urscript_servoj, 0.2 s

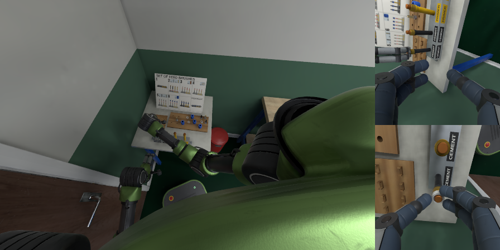R joints -33 16 88 -31 -76 -127, 560 25 150, 4 4 -100, -94 33 -2, 13, tips 0 -17 146, 12 11 147, -12 14 147. L joints -25 -31 137 0 -98 -1, 350 93 193, 67 -33 -66, -60 29 -75, 26, tips 0 22 145, 12 -21 147, -12 -21 147. Torso joints 785. Base. Head -22 60. Camera 94 -24 924, 46 -19 -86, -38 -92 0
servoj([-0.5722, 0.2716, 1.5432, -0.5387, -1.3225, -2.2085]) # right
rq_move(229) # right
set_thumb([0.000, -0.017, 0.146]) # right
set_index([0.012, 0.011, 0.147]) # right
set_middle([-0.012, 0.014, 0.147]) # right
servoj([-0.4403, -0.5444, 2.3946, 0.0030, -1.7032, -0.0107]) # left
rq_move(203) # left
set_thumb([0.000, 0.022, 0.145]) # left
set_index([0.012, -0.021, 0.147]) # left
set_middle([-0.012, -0.021, 0.147]) # left
set_torso([0.785])
set_base([0.000, 0.000, 0.0000])
set_head([-0.3920, 1.0441])

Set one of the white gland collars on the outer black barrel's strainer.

servoj([-0.5434, 0.2610, 1.6182, -0.5209, -1.3529, -2.2488]) # right
rq_move(215) # right
set_thumb([0.000, -0.021, 0.146]) # right
set_index([0.012, 0.016, 0.147]) # right
set_middle([-0.012, 0.018, 0.147]) # right
servoj([-0.4414, -0.5447, 2.3951, 0.0026, -1.7033, -0.0097]) # left
set_base([0.000, 0.000, -0.0002])
set_head([-0.3893, 1.0421])
